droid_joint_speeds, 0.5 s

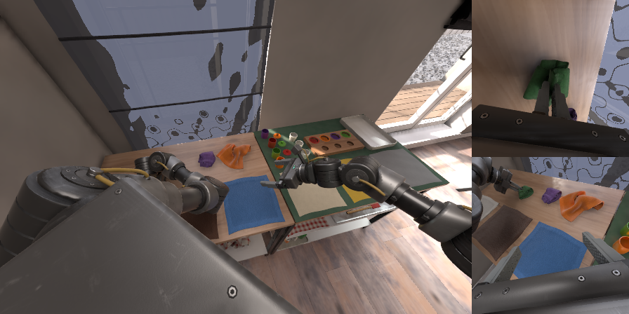R joints 71 10 -89 86 -37 -1 67, 510 147 924, 0 79 -62, 100 0 0, 110. L joints 37 -3 88 103 45 -83 -24, 357 616 761, 51 26 -82, 75 33 57, 7. Torso joints 762. Base. Head 34 49. Camera 115 44 1455, 54 37 -75, 56 -83 0

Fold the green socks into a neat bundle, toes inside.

[0.00, 0.00, 0.00, 0.00, 0.00, 0.00, 0.00, 0.00, 0.05, -0.01, 0.11, 0.00, -0.07, 0.03, -0.06, 0.94, 0.000, 0.000, 0.000, 0.000, 0.00, 0.00]
